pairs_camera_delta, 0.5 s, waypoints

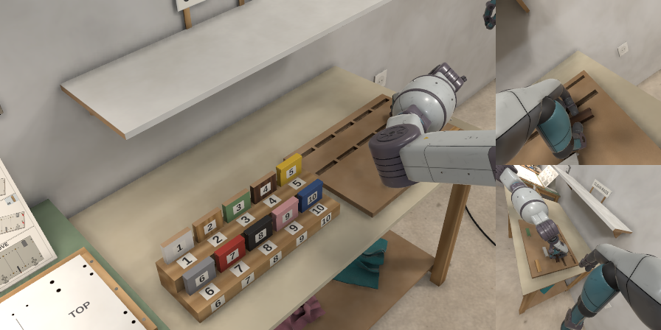R 787 -419 1573, 6 76 64, -99 -4 14, 119, tips 21 -14 152, 30 130 154, 6 130 155. L 511 -131 1734, 6 76 64, 62 48 -63, 6, tips 24 -38 132, 27 -75 134, 9 -54 89. Base. Camera 1824, -7 -76 -64

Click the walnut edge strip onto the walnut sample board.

R: position x=+0 y=+0 z=+0 thumb thumb_x=+0 thumb_y=+0 thumb_z=+0 index index_x=+0 index_y=+0 index_z=+0 | L: position x=-1 y=-15 z=-13 rotation rx=-0.1 ry=+0.0 rz=+0.0 grip=-6 thumb thumb_x=+1 thumb_y=-5 thumb_z=-1 index index_x=+0 index_y=+5 index_z=-1 middle middle_x=+0 middle_y=+0 middle_z=-8
